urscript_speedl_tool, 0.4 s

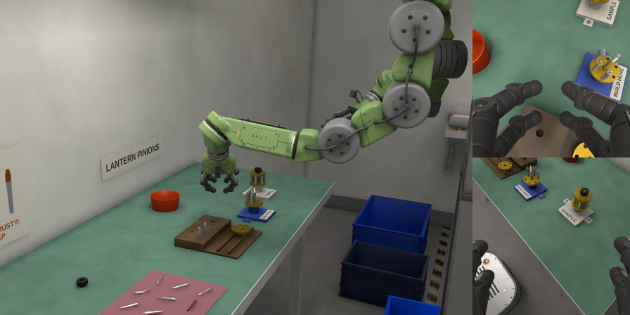R 365 390 1720, -68 68 -29, -46 -8 88, 126, tips 18 -74 147, 18 74 147, -18 74 147, -18 -74 147. L -37 481 1427, 2 79 61, 100 0 -3, 19, tips 18 18 146, 18 -17 146, -18 -18 146, -18 17 146. Base. Camera 1407, 1 27 96, 100 -2 0

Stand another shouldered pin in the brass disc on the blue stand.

speedl(in_tool([0.000, 0.000, 0.000, 0.00, 0.00, 0.00]), a=5) # right
rq_move(0) # right
set_thumb([0.000, 0.000, 0.000]) # right
set_index([0.000, 0.000, 0.000]) # right
set_middle([0.000, 0.000, 0.000]) # right
set_ring([0.000, 0.000, 0.000]) # right
speedl(in_tool([-0.141, -0.107, -0.052, -0.17, -0.04, 0.21]), a=5) # left
rq_move(217) # left
set_thumb([0.000, 0.000, 0.000]) # left
set_index([0.000, 0.000, 0.000]) # left
set_middle([0.000, 0.000, 0.000]) # left
set_ring([0.000, 0.000, 0.000]) # left
set_base([0.000, 0.000, 0.000])
